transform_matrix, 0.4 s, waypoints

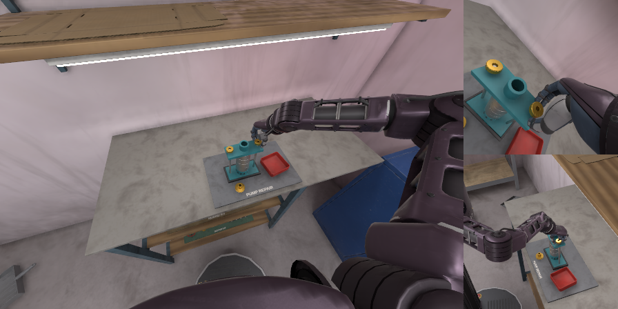R 511 -161 1093, -2 -1 -100, 95 32 -2, 29, tips 14 17 104, 21 59 105, 6 59 106, -8 34 48, -18 34 43. Base. Head -7 52. Camera 126 -12 1519, 62 -7 -78, -12 -99 0
matrix: -0.316 0.949 -0.016 0.511 0.949 0.316 -0.008 -0.161 -0.002 -0.018 -1.000 1.093; gripper: 0.029; thumb: 0.014 0.017 0.104; index: 0.021 0.059 0.105; middle: 0.006 0.059 0.106; ring: -0.008 0.034 0.048; little: -0.018 0.034 0.043
base: 0.000 0.000 0.000
head: -0.122 0.901

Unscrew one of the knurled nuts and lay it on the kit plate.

matrix: 0.518 0.855 -0.012 0.513 0.856 -0.518 0.001 -0.161 -0.006 -0.011 -1.000 1.094; gripper: 0.031; index: 0.021 0.060 0.105; middle: 0.006 0.061 0.106; ring: -0.008 0.034 0.050; little: -0.018 0.033 0.047
